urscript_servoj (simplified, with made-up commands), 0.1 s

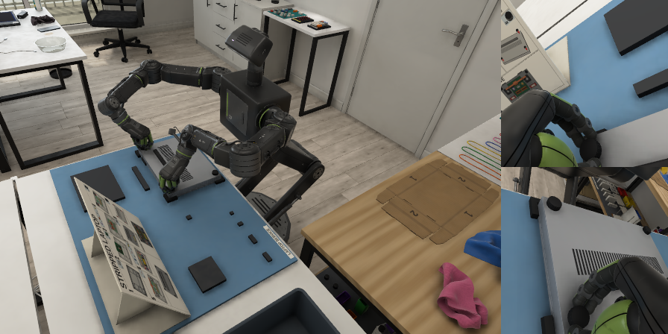R joints 94 40 -99 78 129 -94 -104, 449 -191 56, 0 -1 -100, -79 61 -1, 19, tips 15 30 124, 24 63 125, 6 63 125, -10 40 63, -21 39 57. L joints 104 33 -107 123 58 -85 107, 448 104 56, -1 1 -100, -97 -23 1, 19, tips 15 -29 124, 24 -63 125, 6 -63 125, -10 -40 63, -21 -39 57. Torso joints 257. Base. Camera 782 1018 954, -47 -61 -64, -83 56 7
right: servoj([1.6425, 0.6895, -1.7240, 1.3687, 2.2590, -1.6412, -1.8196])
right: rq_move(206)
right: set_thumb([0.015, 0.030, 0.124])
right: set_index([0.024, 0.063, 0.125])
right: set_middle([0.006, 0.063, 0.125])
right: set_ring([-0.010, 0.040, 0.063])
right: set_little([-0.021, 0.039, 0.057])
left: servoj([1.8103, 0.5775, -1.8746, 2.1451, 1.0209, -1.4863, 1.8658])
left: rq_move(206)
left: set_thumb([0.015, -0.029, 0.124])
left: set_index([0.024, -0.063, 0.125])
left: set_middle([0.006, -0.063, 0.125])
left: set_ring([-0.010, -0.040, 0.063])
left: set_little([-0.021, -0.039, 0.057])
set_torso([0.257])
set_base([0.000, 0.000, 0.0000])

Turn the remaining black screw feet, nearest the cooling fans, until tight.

right: servoj([1.6486, 0.8413, -1.7187, 1.5274, 2.2528, -1.3690, -1.4468])
right: rq_move(246)
right: set_thumb([0.017, 0.041, 0.121])
right: set_index([0.023, 0.056, 0.123])
right: set_middle([0.006, 0.057, 0.123])
right: set_ring([-0.010, 0.040, 0.061])
right: set_little([-0.020, 0.040, 0.054])
left: servoj([1.8282, 0.7371, -1.9111, 2.1835, 0.9759, -1.1476, 1.4062])
left: rq_move(245)
left: set_thumb([0.016, -0.041, 0.121])
left: set_index([0.023, -0.057, 0.124])
left: set_middle([0.006, -0.059, 0.124])
left: set_ring([-0.010, -0.040, 0.061])
left: set_little([-0.021, -0.040, 0.055])
